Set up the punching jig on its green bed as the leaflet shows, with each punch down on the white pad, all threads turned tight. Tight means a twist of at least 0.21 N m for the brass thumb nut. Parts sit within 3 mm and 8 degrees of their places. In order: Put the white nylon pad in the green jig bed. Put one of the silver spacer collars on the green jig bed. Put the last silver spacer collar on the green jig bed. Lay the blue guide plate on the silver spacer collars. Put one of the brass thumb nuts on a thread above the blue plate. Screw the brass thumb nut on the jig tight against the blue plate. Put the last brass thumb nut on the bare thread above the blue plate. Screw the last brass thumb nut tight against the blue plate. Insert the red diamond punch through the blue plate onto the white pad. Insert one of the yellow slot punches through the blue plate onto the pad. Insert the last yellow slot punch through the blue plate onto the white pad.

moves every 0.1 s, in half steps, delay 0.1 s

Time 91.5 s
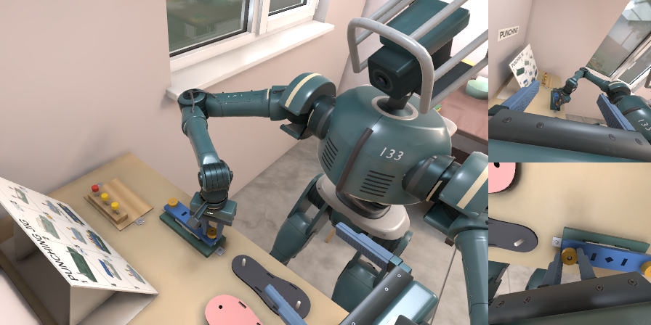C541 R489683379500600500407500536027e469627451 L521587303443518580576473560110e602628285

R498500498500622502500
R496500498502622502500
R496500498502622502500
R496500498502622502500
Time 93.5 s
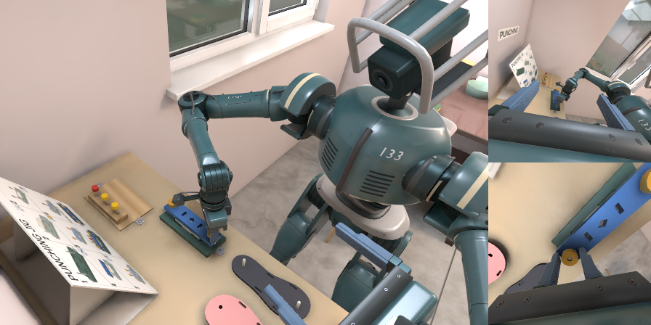C541 R488683379499600500458499591036e469628451 L521587303443518580576473560110e601628285

R500500500500378498500
R500500500500380500500
R500500500500378500500e496484500
R500500500500378498500
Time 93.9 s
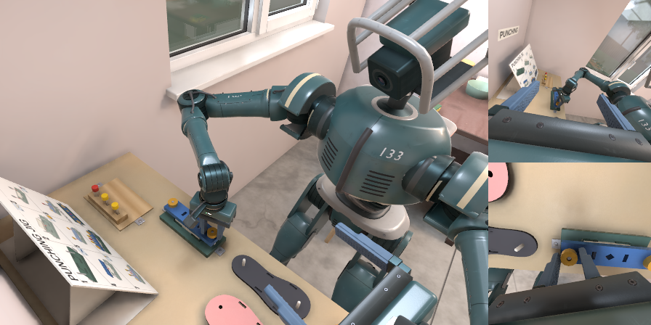C541 R488683379499600501403499524036e469627451 L521587303443518580576473560110e601628285

R500500500500378498500
R500500500500378498500
R500500500498378498500
R500500500500378498500
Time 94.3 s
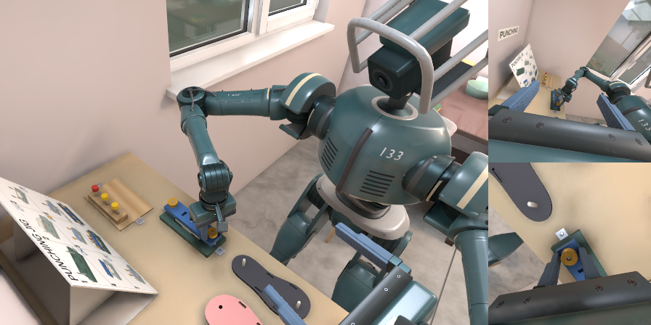C541 R488683379500600501421500439036e468625451 L521587303443518580576473560110e602628285

R500500500500378500500
R500500500500378500500e498486496
R500500500500378500500
R500500500500378498500
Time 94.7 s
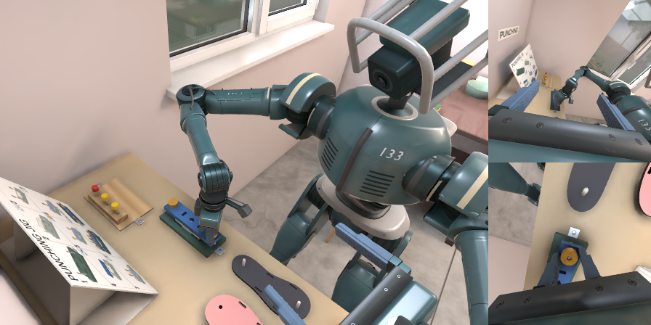C541 R488683379499600501499501400036e468623451 L521587303443518580576473560110e602628285

R500500500500378498500
R500500500500378498500
R500500500500378500500
R500500500500378500500e498488498
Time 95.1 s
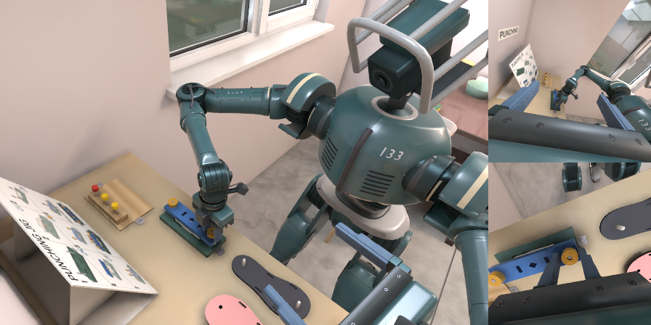C541 R488683379500600500570501429036e468622451 L521587303443518580576473560110e602628285

R500500500500386500464
R500500500500428498500
R500500500500474500500
R500500500500496500500
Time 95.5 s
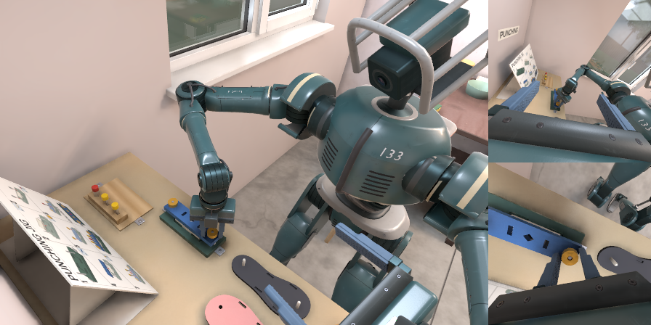C541 R488683379500600500600500497036e468620450 L521587303443518580576473560110e601628285

hold
hold
R498500500500510500500
R498500500500550500500
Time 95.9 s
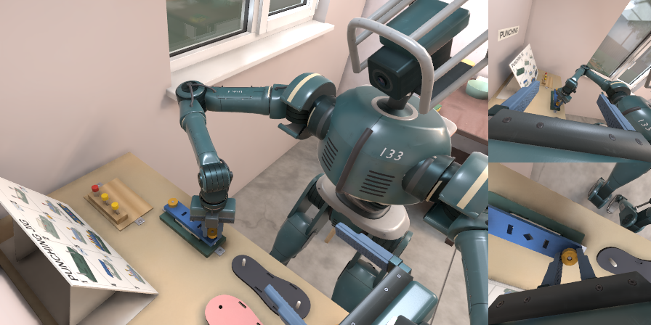C541 R489683379500600500600500498027e468620450 L521587303443518580576473560110e601628285

R498500500500594502500
R498500500500618502500
R498500500500622502500
R498500500500624502500e500502502
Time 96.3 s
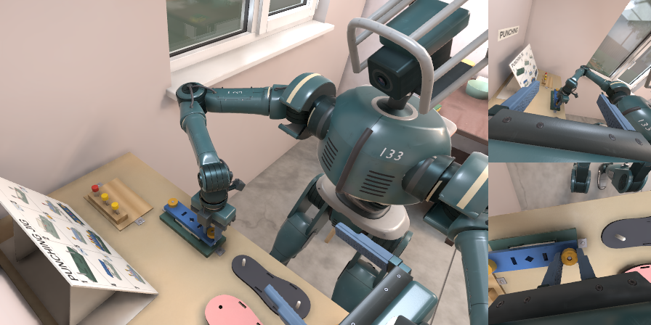C541 R489683379500600500576500435027e468622451 L521587303443518580576473560110e601628285

R498500500500624502500
R498500500502620502500
R498500500502622502500
R498500500502622502500
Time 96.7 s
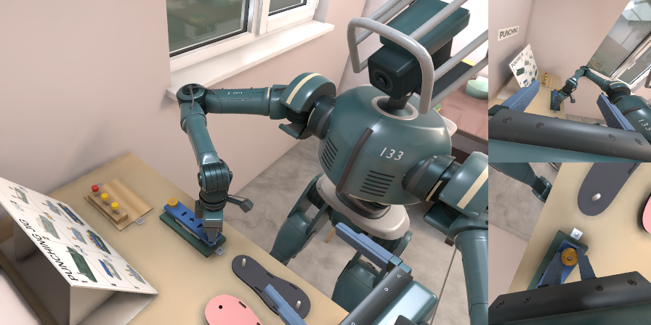C541 R489683379500600500496500400027e468623451 L521587304443518580576473560110e601628285

R498500498502622502500
R498500498502624502500
R498500498500624502500e500502498
R498500498500622502500
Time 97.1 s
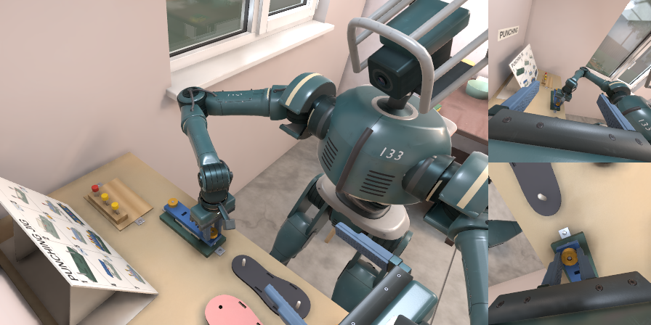C541 R489683379500600500419500441027e468625451 L521587304443518580576473560110e601628285

R498500498500622502500
R498500498500622502500
R498500498500622502500
R498500498500624502500
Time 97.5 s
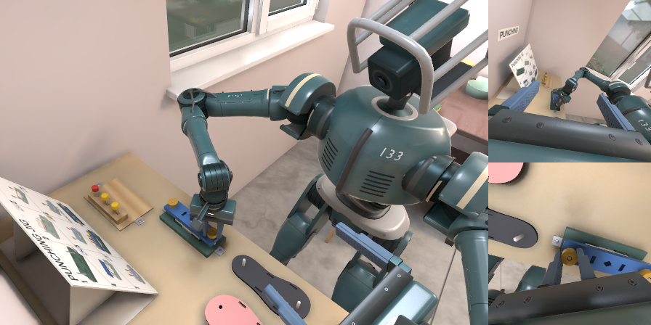C541 R489683379500600500404500526027e469627451 L521587304443518580576473560110e601628285

R498500498502622502500
R498500498502622502500e500502498
R498500498502622502500
R498500498502622502500
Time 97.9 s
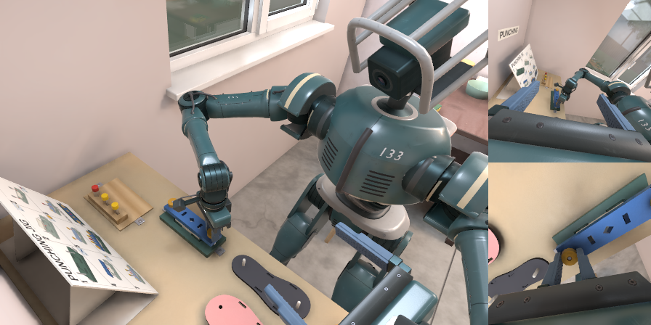C541 R489684379500600500451500587027e469628452 L521586304443518580576473560110e601628285

R498500498502622502500
R498500498502624502500
R498500498502614502500
R498500498500570502500
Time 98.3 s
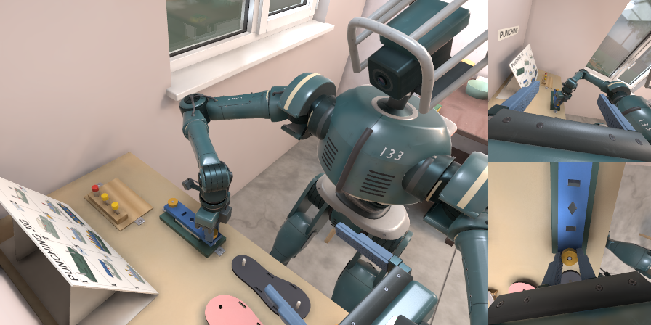C541 R489684379500600500547500588027e470631452 L521587304443518580576473560110e602628285

R498500500500528502500
hold
hold
R498500498500488502510
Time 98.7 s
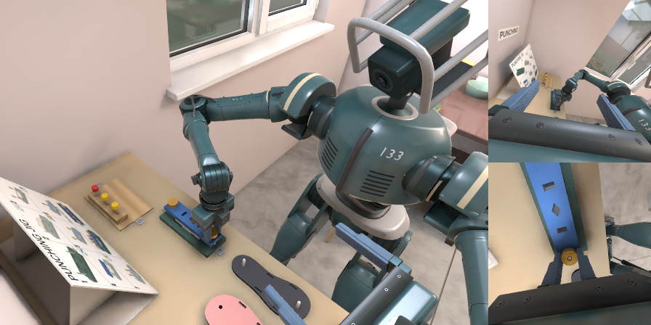C541 R489684379500600500565500576027e470632452 L521587303443518580576473560110e602628285

R498500498500470500509
R500500500500434500500
R500500502500400500500e496486500
R500500500500382500500
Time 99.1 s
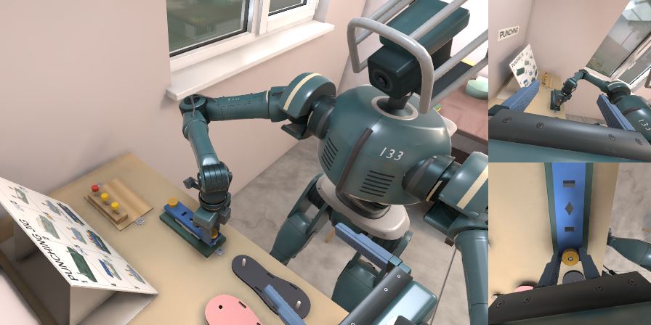C541 R488684379500600500536500593036e470631452 L521587303443518580576473560110e602628285

R500500500500378500500
R500500500500376500500
R500500500500378500500
R500500500500380498500e498486496
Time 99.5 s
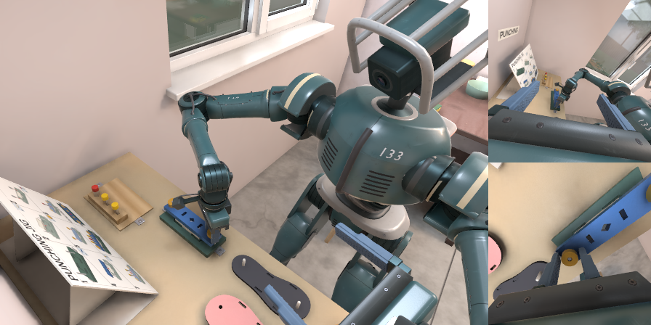C541 R488684379499600500449499586036e469629451 L521587303443518580576473560110e601628285

R500500500500378498500
R500500500500376500500
R500500500500378500500
R500498500500380498500
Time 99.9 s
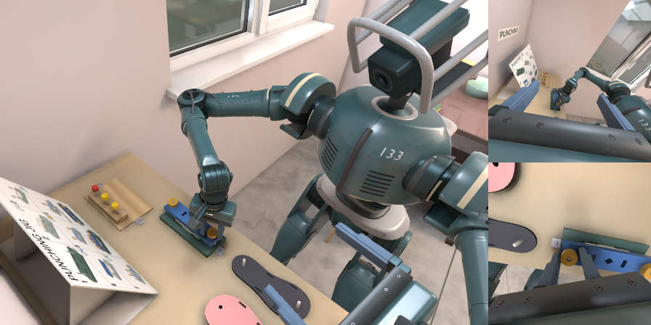C541 R488684379499600501403499525036e469627451 L521587303443518580576473560110e601628285

R500500500500378498500
R500502500500378498500e498488498
R500500500500378498500
R500498500498378500500
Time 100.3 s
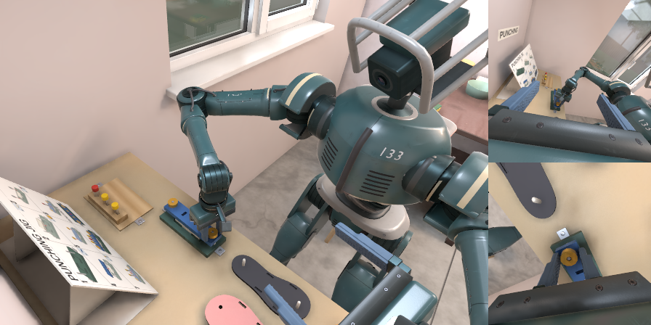C541 R488684379500600501420500440036e468625451 L521587303443518580576473560110e602628285

R500500500498378500500
R500500500500378500500
R500500500502378498500e498488496
R500500500500378498500
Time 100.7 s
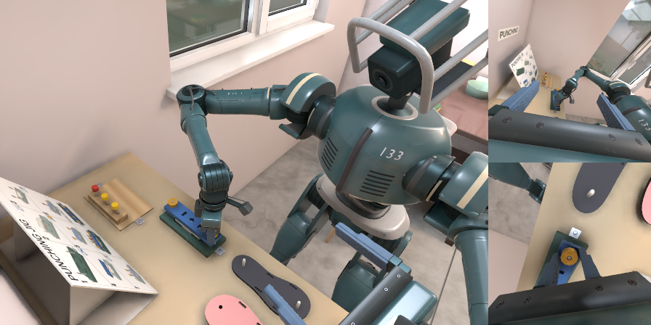C541 R488684379499600500497500400036e468623451 L521587303443518580576473560110e602628285

R500500500500378498500
R500500500500378500500
R500500500500378500500
R500500500500378500500e498488498
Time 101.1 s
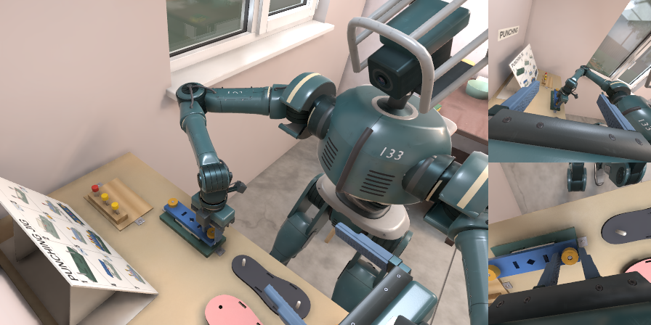C541 R488684379499600500584501445036e468622451 L521587303443518580576473560110e602628285

R500500500500386498464
R500500500500428498500
R500500500500474500500
R498500500500496502500
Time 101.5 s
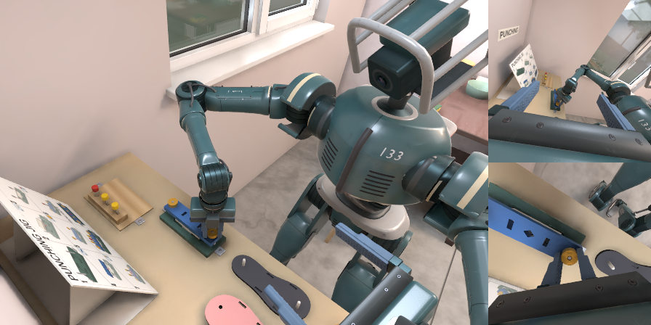C541 R489684379500600500600500507028e468620450 L521587303443518580576473560110e602628285

R498500500500508502500
R498500500500550502500
R498500500500596502500
R498500500500618502500
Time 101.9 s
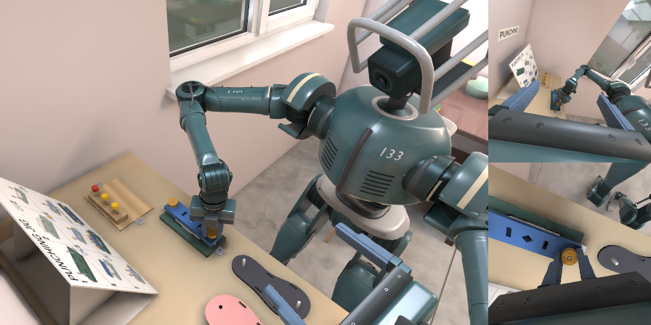C541 R489684379500600500599500484027e468620450 L521587303443518580576473560110e602628285

R498500500500622502500
R498500500502622502500e500502498
R498500500502622502500
R500500500502622502500
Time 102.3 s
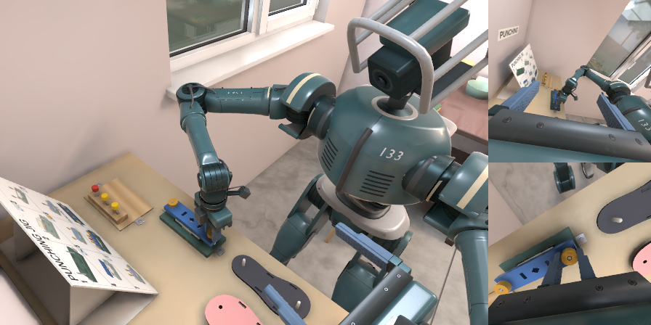C541 R489684379500600500548500413027e468622451 L521587304443518580576473560110e601628285

R500500500502622502500
R500500500502624502500
R500500500502622502500
R500500498500622502500e500504500
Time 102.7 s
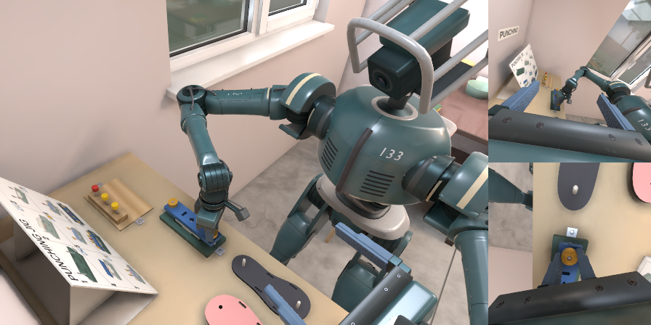C541 R489684379500600500461500408027e468624451 L521587303443518580576473560110e601628285

R500500498500620500500
R500500498500622500500
R498500498500622502500
R498500498500622502500
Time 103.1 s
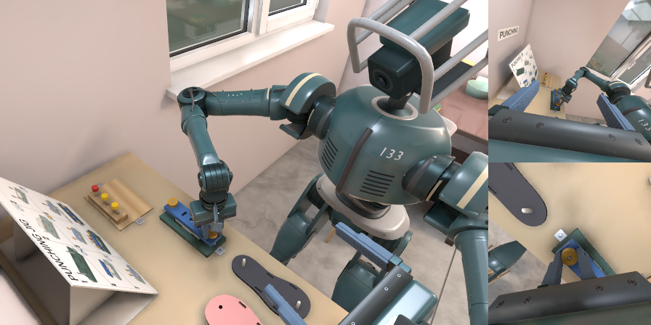C541 R489684379500600500404500472027e468625451 L521587304443518580576473560110e601628285

R498500498500622502500
R498500498500624502500e500502500
R498500498502622502500
R498500498502622502500
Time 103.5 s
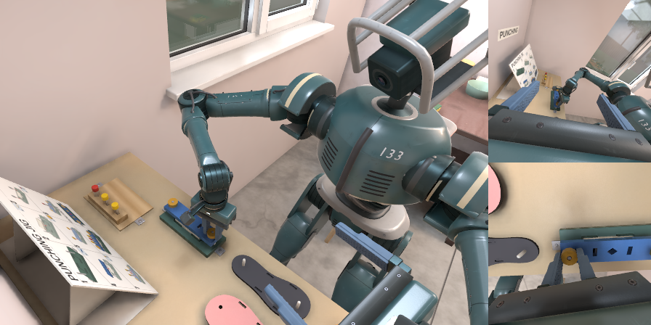C541 R489684379500600500413500549027e469627452 L521587304443518580576473560110e602628285

R496500498500622502500
R496500498500622502500
R496500498502624502500
R496500498502622502500
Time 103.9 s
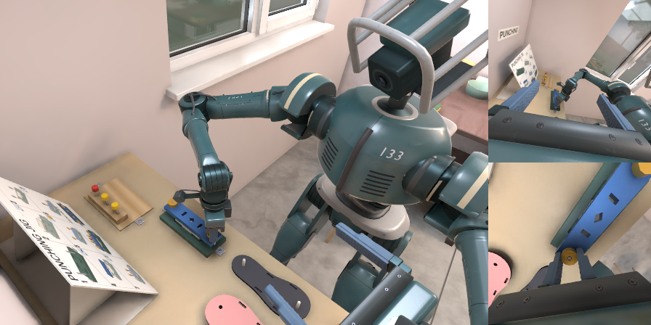C541 R489684379500600500494500600027e469630452 L521587303443518580576473560110e602628285

R496500498502614502500e500502498
R496500500502574502500
hold
hold
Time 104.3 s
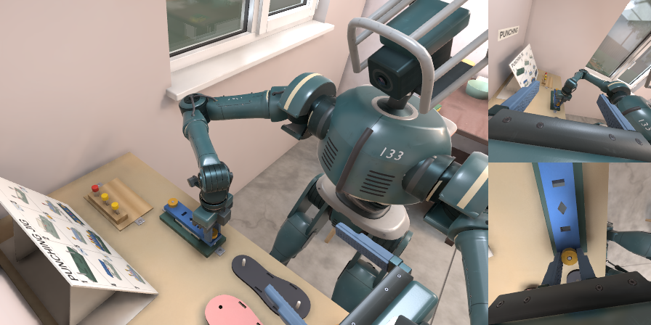C541 R489684379500600500557500582027e470631452 L521587303443518580576473560110e602628285

hold
R496500500500500502510
R496500500500500502509
hold
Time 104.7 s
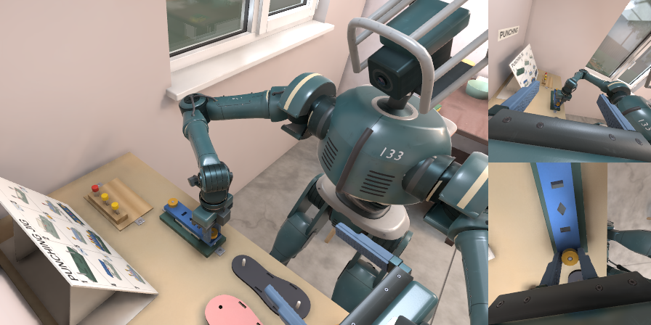C541 R488684379499600500557501582036e470631452 L521587303443518580576473560110e602628285

hold
R500500500502474500500
R500500500502428500500
R502500500500394498500
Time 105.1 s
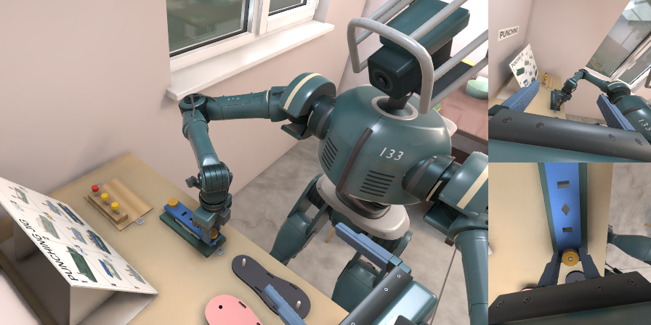C541 R488684379499600501545500589036e470631451 L521587303443518580576473560110e602628285

R502500500500382498500
R500500500500382498500
R500500500500382500500
R500500500498382500500
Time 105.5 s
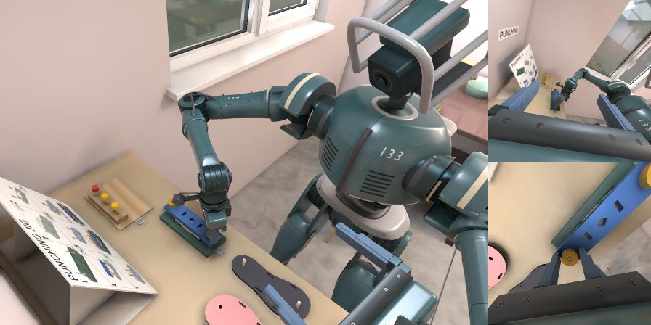C541 R489684379500600501473499596036e469629451 L521587303443518580576473560110e602628285

R500500500500380498500e496486500
R500500500500382498500
R500500498500382500500
R500500500500382500500
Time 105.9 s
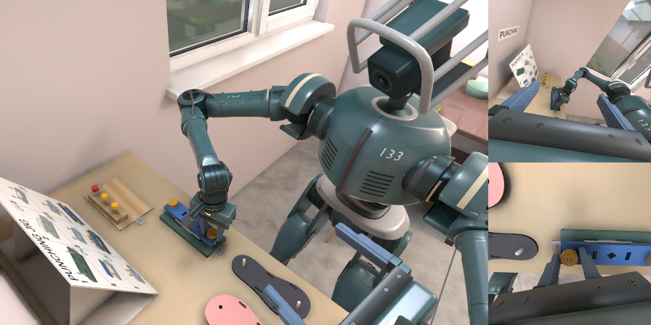C541 R488684379500600500409500541036e469627451 L521587303443518580576473560110e601628285

R500500500500382498500
R500500502500382498500e498486500
R500500502500380498500
R500500500498382500500
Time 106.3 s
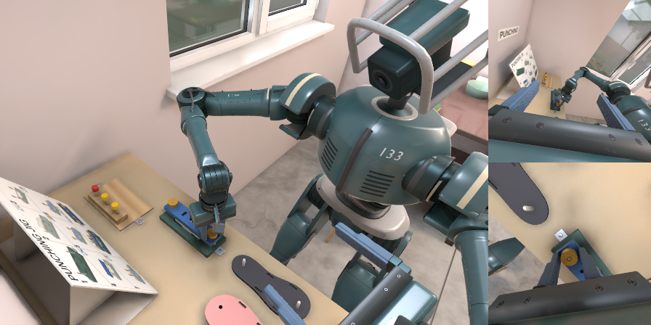C541 R488684379500600501415500447036e468625451 L521587303443518580576473560110e601628285

R500500500498382500500
R500500500500382500500
R500500500500382498500
R500500498500408498464
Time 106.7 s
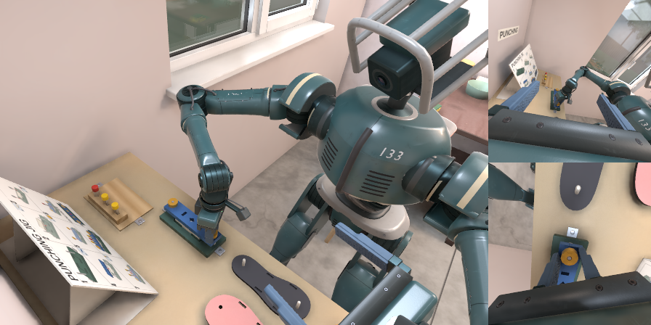C541 R489684379499600500487500401036e468624451 L521587303443518580576473560110e601628285

R498500500500454500500
R500500500
hold
hold
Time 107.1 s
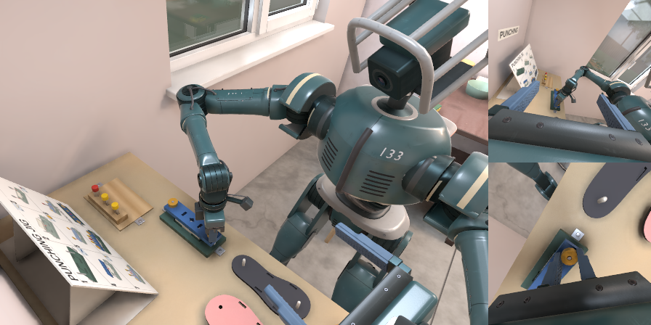C541 R488684379500600500518500402027e468623451 L521587303443518580576473560110e602628285

hold
R500500500500524500500e500496498
R500500500500566500500
R500500500500596500500
R500500500500604502500
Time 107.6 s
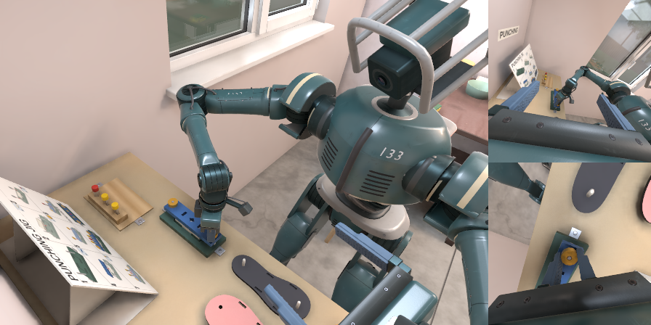C541 R488684379500600500487500401027e468623451 L521587303443518580576473560110e601628285

R500500498502606502500
R500500498500608500500
R500500498500608500500e500502500
R500500498500606500500
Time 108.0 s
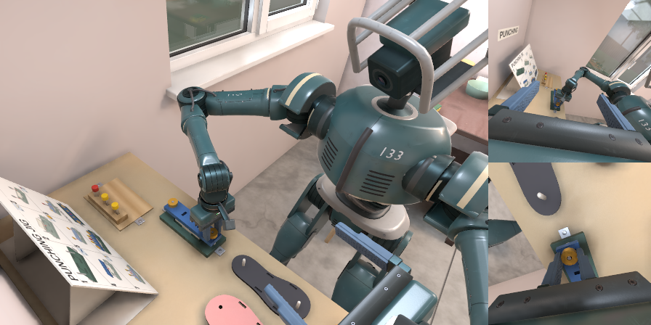C541 R489684379500600500420500440027e468625451 L521587304443518580576473560110e602628285

R500500498500606502500
R498500496500606502500
R498500496500608502500
R498500496500608502500
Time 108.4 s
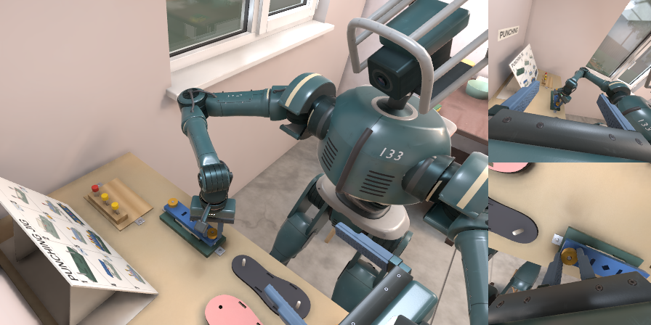C541 R489684379500600500400500504027e469626451 L521587304443518580576473560110e601628285

R498500496500606502500
R498500496500606502500e500502500
R496500496500606502500
R496500498500608502500
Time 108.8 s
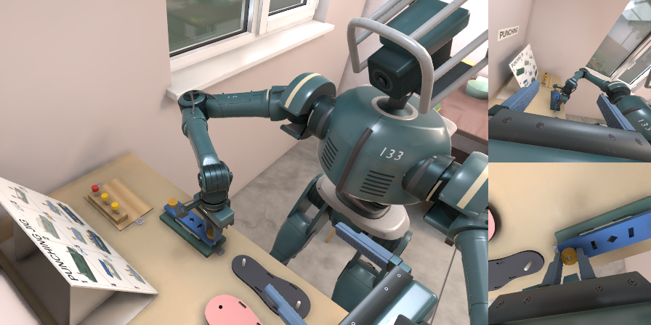C541 R489684379500600500432500573027e469628452 L521586304443518580576473560110e601628285

R496500498502584502500
R496500498502542502500
hold
hold
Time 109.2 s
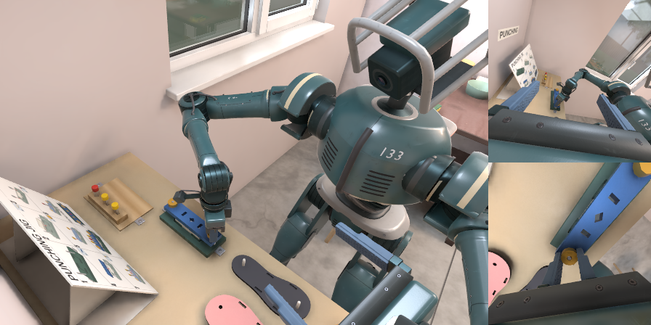C541 R489684379500600500483500599027e469629452 L521587304443518580576473560110e602628285

R496500498500522502500
R496500498500544502500
R496500498502552502500
R496500498502552502500
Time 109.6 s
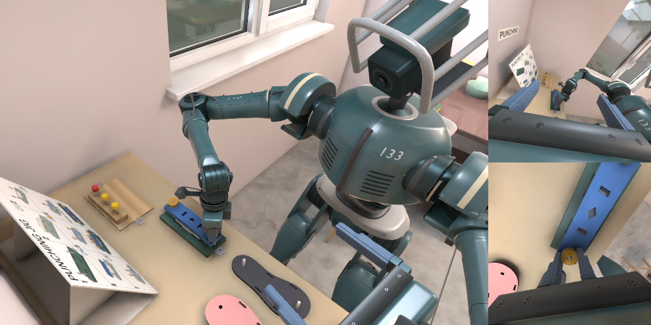C541 R489684379500600500499500600027e470630452 L521587304443518580576473560110e602628285

R496500498500554502500
R496500498500552502500
R498500500500534500500
R500500498
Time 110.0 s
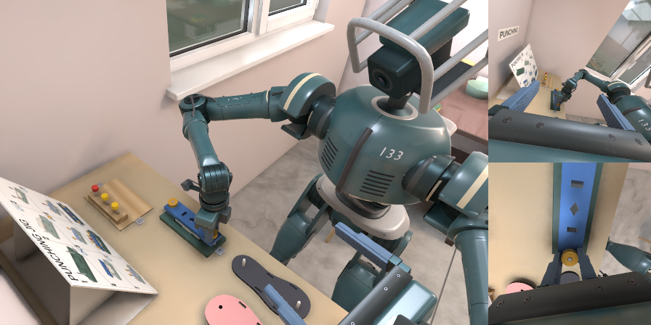C541 R488684379500600500535500594029e470631452 L521587304443518580576473560110e601628285

hold
R500500498
R500500498500502500510
hold
hold
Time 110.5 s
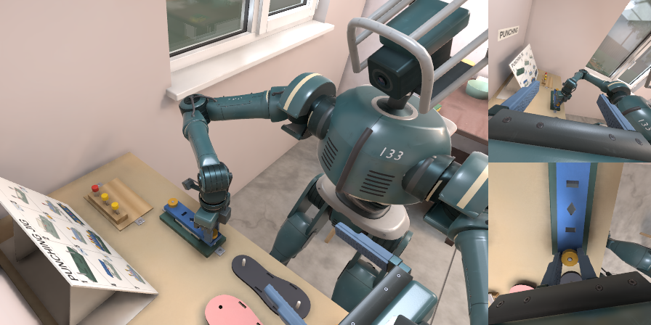C541 R488684379500600500540500591029e470631452 L521587304443518580576473560110e602628285

hold
R500496500
R500478500500496502500
R496460502500492502496
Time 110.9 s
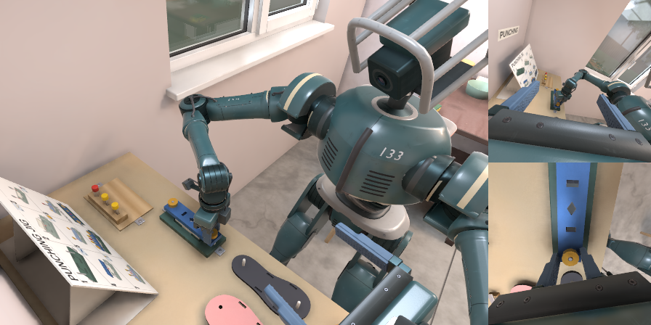C541 R488684379500600500541500591039e470631451 L521587303443518580576473560110e602628285

R471454513503478506500
R440460525503466510500
R415474534503460510500
R406490539501462510500e506470554
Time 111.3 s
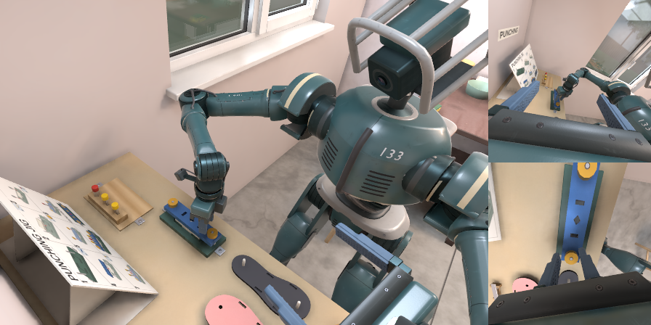C541 R482675381495600501527500596035e469627454 L521587303443518580576473560110e602628285

R400498542501462512500
R400498540499462512500
R402496538499462510500
R400496540499462510500
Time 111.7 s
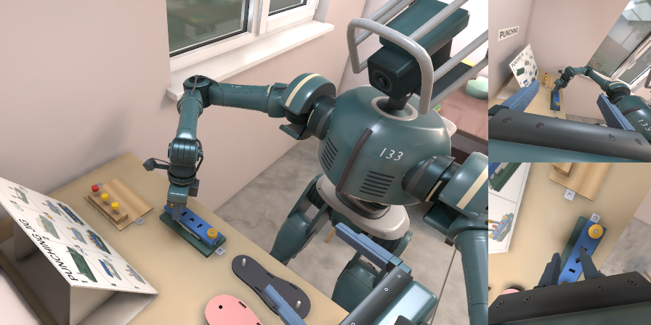C541 R461674390487599500499500600035e471622465 L521587303443518580576473560110e601628285

R400498540497460512500
R402498538497460512500
R402496538497462510500
R402496538495462511500
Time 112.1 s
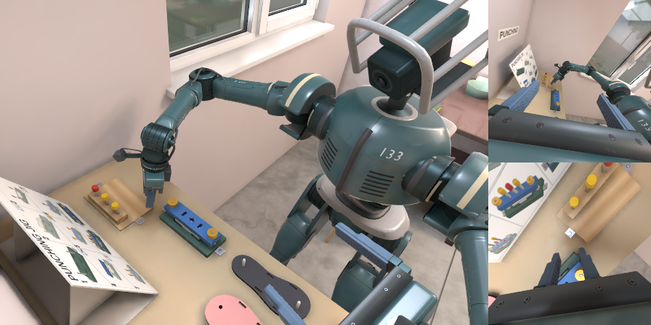C541 R440673398480598494471500596035e474620473 L521587303443518580576473560110e601628285

R402496538495462511500
R403496535493462511500
R403496535493462511500
R404498537493460511500
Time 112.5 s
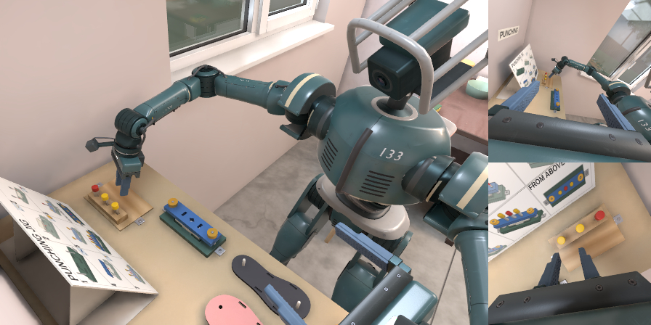C541 R419672406477596485446500584035e475619476 L521587303443518580576473560110e601628285

R409504533493460509500
R423512527493464509500
R455510513495478507500
R486504504
